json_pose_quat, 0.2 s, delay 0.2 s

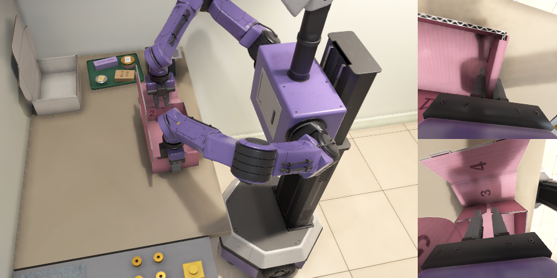R 459 -163 77, 1 0 -100, -100 -5 -1, 23. L 447 75 18, 0 0 -100, -5 100 0, 13. Base. Camera 527 818 1047, -16 -62 -77, -98 20 4
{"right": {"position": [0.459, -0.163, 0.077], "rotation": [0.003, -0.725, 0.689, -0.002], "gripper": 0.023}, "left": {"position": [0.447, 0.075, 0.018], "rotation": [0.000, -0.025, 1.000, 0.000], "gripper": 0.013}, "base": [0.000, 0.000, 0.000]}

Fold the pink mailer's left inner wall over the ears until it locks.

{"right": {"position": [0.459, -0.164, 0.069], "rotation": [0.000, -0.724, 0.689, 0.001], "gripper": 0.024}, "left": {"position": [0.457, 0.074, 0.024], "rotation": [0.152, -0.021, 0.988, 0.022], "gripper": 0.028}, "base": [0.000, 0.000, -0.001]}
